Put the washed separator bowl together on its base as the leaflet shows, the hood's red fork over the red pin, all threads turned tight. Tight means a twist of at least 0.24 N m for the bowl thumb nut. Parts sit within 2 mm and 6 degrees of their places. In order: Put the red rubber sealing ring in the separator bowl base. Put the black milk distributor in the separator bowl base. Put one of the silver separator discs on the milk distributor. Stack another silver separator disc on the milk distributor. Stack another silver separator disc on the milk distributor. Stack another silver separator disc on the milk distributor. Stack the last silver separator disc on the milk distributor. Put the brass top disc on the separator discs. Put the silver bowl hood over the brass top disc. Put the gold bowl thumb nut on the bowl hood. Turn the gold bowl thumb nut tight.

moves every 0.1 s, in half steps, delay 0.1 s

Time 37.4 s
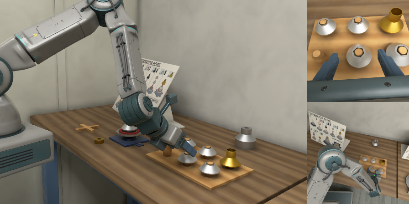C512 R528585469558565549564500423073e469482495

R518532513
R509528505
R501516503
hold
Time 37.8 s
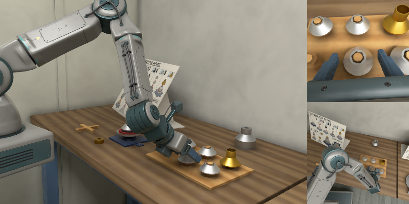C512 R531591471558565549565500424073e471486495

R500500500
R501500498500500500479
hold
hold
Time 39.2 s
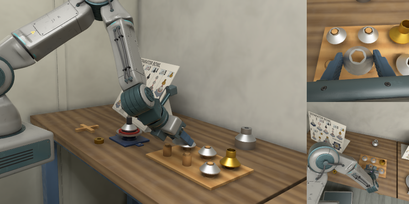C512 R524576480557565550566500425055e457470501

R435442582502486501500e415432521
R431448585502480501500e417436511
R429456586500476500500e421444506
R427468590500470500500e430456504
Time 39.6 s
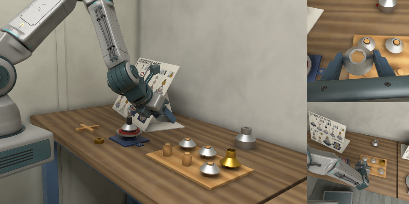C512 R512566494553565555572500431055e444460504

R427478590500466500500e442466502
R429488586500462500500e458478503
R431494581500460500500e470488506
R433500575499458502500e478494509
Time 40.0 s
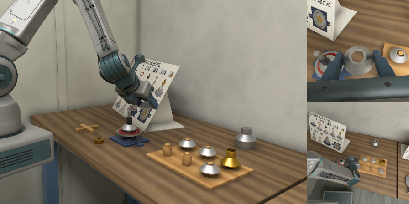C512 R498561512539565565586499449055e431452504

R436506572499460502500e483500511
R447520561502466501500e498512523
R458536548502474501500e513526533
R479540528500486500500
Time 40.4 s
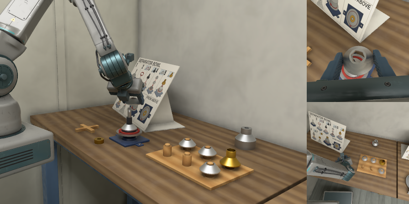C512 R484563528518565574597500477055e429454509

R492534510
R500520500
R501508498
hold
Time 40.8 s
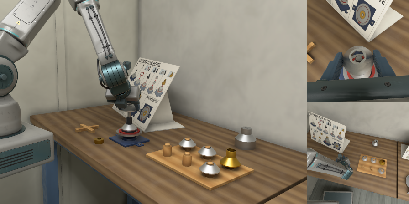C512 R482569530515565575598500480055e432457512

hold
hold
R500514500500498500500
R503528499500496500500
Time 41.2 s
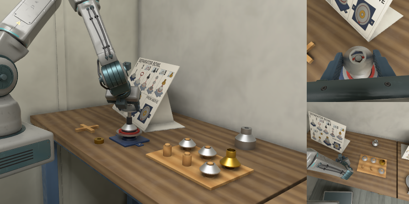C512 R482570530515565575598500481055e432458512

R503542499
R500546500
R498538499
R500526500
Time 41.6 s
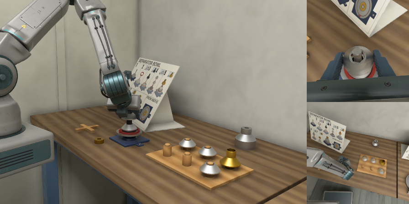C512 R482578530514565575598500482055e439465516

R500520500
R500522500
R502526501
R501526498e517528517
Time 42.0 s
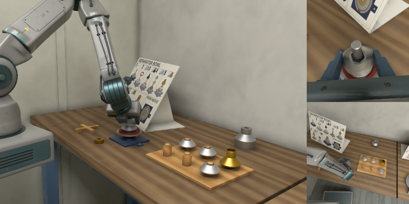C512 R483583530514565575598500482055e442469518

R498518499e512522513
R500508500
hold
hold
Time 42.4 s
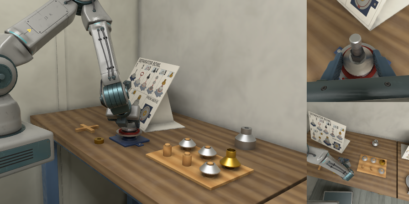C512 R482585530514565575598500482055e443471520

R500502500500500500515
hold
hold
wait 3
R499490487
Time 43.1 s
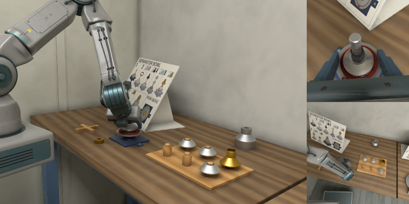C512 R482585530514565575598500482070e443471520

R498478471
R509468448500504500500
R525466435499510502500
R559480435497518501500
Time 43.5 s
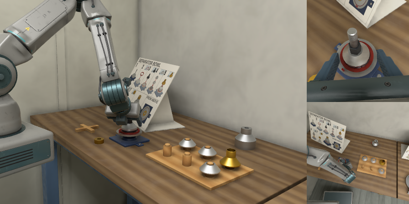C512 R484580521516565574598500479070e444467514

R587498445497524501500e530514482
R605510454497526501500e537530493
R606512457497528501500e537530493
R607510455496528500500e537528488
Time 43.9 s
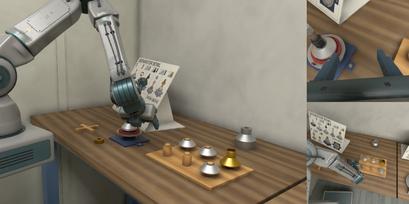C512 R503580511528567569593500462070e451471511

R605512454496528500500e535528487
R602512457497528501500e535530487
R595510459497526501500e532528489
R574508468497520501500e524522492
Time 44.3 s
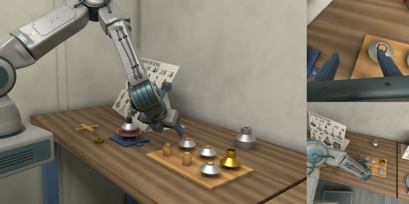C512 R524583502539568561584500446070e458477508

R551506479498514499500
R525502490498508499500
R508500497500504500500
hold
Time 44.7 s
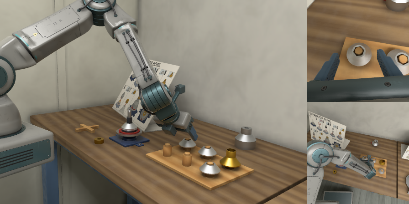C512 R531583499543569558580500440070e461479507

hold
hold
R506506507
R510514512
R516526521
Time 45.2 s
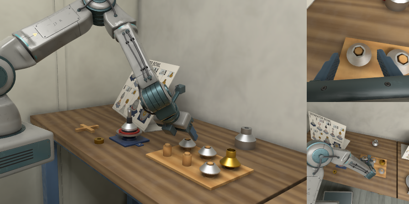C512 R531584499543569558580500440070e461479507

R517532523
R514530518
R506526507
R502514501
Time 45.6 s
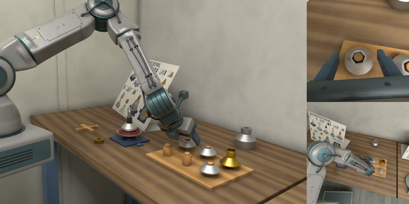C512 R534590503543569558580500440070e463485509

hold
hold
R500500500500502500482
hold
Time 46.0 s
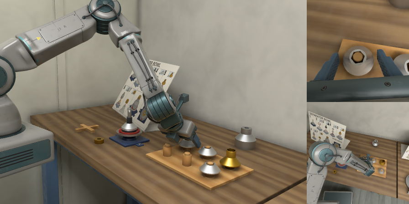C512 R534591503543569558580500440070e464486509

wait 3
R500500500500500500495
hold
hold
R500484500
R497466501e483478504
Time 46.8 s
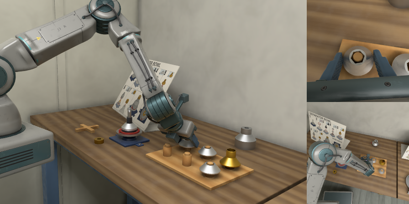C512 R534591503544569558579500439057e463485509

R485446505
R470438517
R450430524
R434430533500498500500
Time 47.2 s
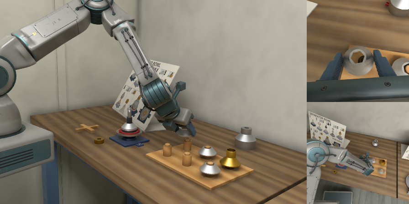C512 R529579506544569558579500439057e455474510

R426434538e415426509
R422438543e411430505
R417446544e409432498
R413452544e411434488
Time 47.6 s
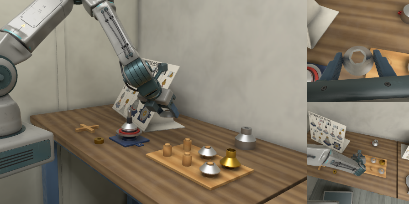C512 R513566514544569558580500440057e437459510

R410468547500498500500e414444485
R408480551500496500500e418454484
R404492549e427464485
R407502548501496503500e437472491
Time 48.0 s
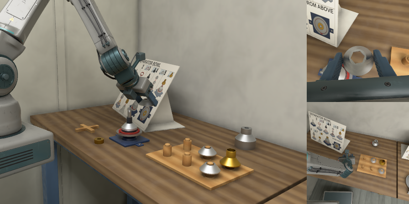C512 R495561524543569558581499441057e420449507

R428522539
R451538527500498500500
R477542515
R492534505
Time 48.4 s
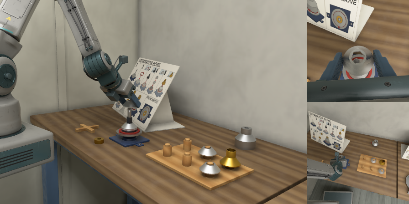C512 R483567530542569559582500442057e416451512

R500520500
R501508498
hold
hold
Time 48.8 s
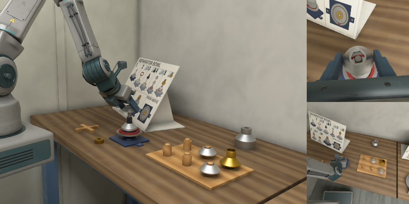C512 R483569530542569559582500442057e418453515

hold
R500502500500496500500
R500504500500492500500
R500510500500490500500
R500516500500492500500
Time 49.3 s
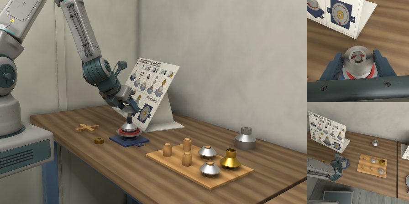C512 R483570530540569560584500445057e419454516

R500532500
R500544500500498500500
R500542500
R500528500
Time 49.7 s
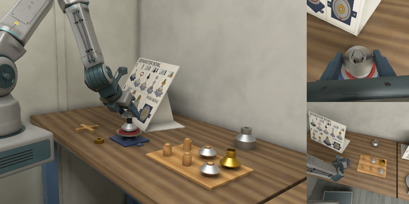C512 R483577529538569561585500448057e425461521

R500518500
R500516500
R500522500
R498526499e513530522
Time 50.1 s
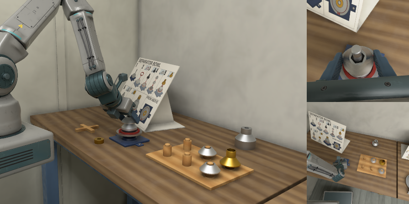C512 R483581530538569562585500448057e428465524

R501518498
R500506500
hold
hold
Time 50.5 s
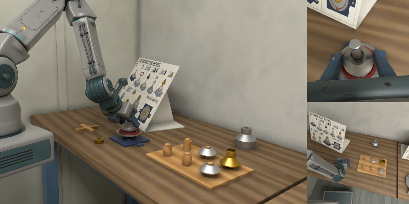C512 R483584529538569562585500448057e429468526

hold
R500500500500500500513
hold
hold
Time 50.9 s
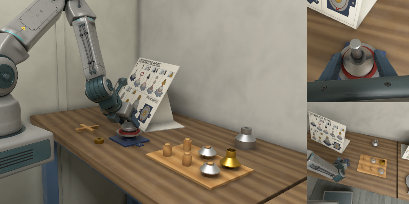C512 R483584529538569562585500448070e429468526

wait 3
R494490487
R491478473
R507466447500502500500
R528464427503506499500
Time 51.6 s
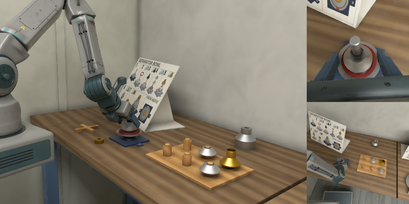C512 R482581526538569562585500448070e429464522

R542480405503510499500
R547498398503514499503e567518470
R559508400501516498500e574532474
R571508407501516498500e573534470
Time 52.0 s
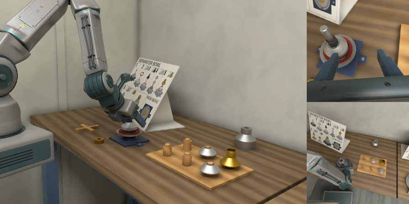C512 R489577510542568560582500442073e438464516

R576508411503514499500e574534464
R578510412503514499500e569536460
R578508412503514499500e563536458
R578508412501516498500e557532455
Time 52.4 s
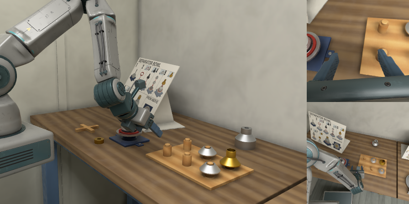C512 R506580489550566556574500433073e456473507

R576508411501516498500e556534453
R576508411501516496500e554536452
R579508410501514496500e551538451
R578508412501514498500e545536449
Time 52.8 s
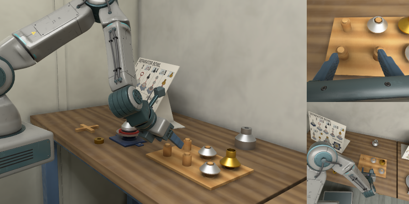C512 R521581471557565551567500426073e467480497

R575508415501514498500e541534449
R568506421501514496500e535532453
R554504437501512498500e527528463
R538504457501508498500
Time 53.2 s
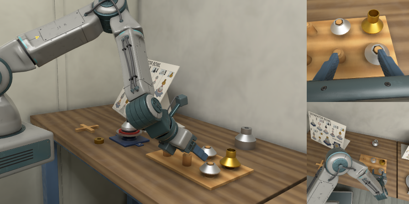C512 R536583454562564546560500420073e474487487

R519502479
hold
R500498500500502500500
R499498502
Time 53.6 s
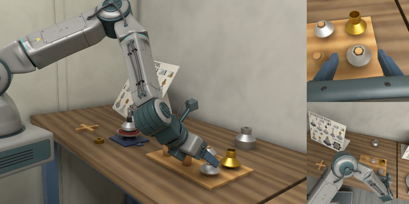C512 R540584450563563545558500418073e475488485

hold
R503504503
R510510508
R519518512
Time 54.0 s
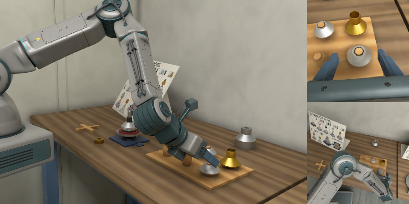C512 R540583451564563544557500418073e475488486

R526526516500502500500
R524532516
R515530510
R506522502
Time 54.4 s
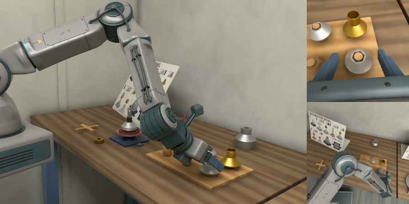C512 R545589454564563544557500417073e477493486

hold
hold
hold
R500500500500500500479
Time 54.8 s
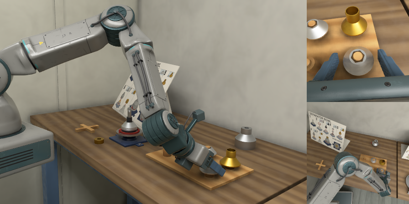C512 R545591454564563544556500417073e478494486

hold
hold
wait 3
R500480500e493488508
R496460505e484474513
